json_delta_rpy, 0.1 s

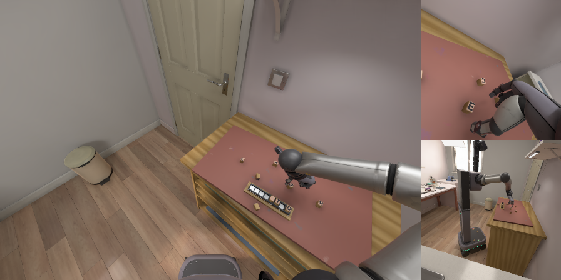R 395 -346 932, -1 1 -100, -4 -100 -1, 39, tips 13 4 105, 13 74 105, 5 36 62, -8 34 56. Base. Head 0 48. Camera 129 -2 1489, 67 0 -74, 0 -100 0

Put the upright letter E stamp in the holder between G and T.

{"arm": {"position": {"x": 2.6, "y": -1.6, "z": -2.0}, "rotation": {"roll": -0.2, "pitch": -0.2, "yaw": 3.2}}}
